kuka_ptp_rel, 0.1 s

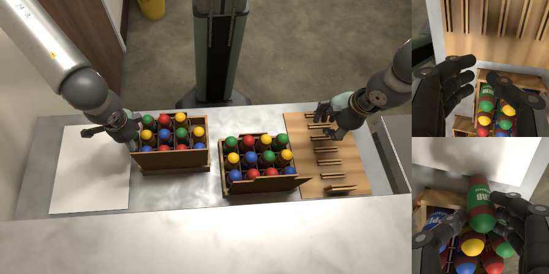R joints 85 50 -115 94 -68 0 -64, 468 -334 108, -14 -2 -99, -94 -31 14, 35, tips 0 -25 145, 23 21 146, 0 28 147, -23 21 145. L joints 95 36 -118 95 -69 10 -34, 500 230 171, -16 0 -99, 99 -2 -16, 15, tips 0 17 145, 23 -15 146, 0 -15 146, -23 -15 146. Torso joints 923. Base. Camera 767 -141 769, -39 4 -92, 8 100 1

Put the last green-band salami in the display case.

R: PTP_REL {A1 0.35, A2 1.82, A3 0.15, A4 -0.29, A5 0.54, A6 1.64, A7 -3.18}
R: GRIP(20.3)
R: SET_thumb({thumb_x 0.0, thumb_y 1.4, thumb_z 0.1})
L: GRIP(15.0)
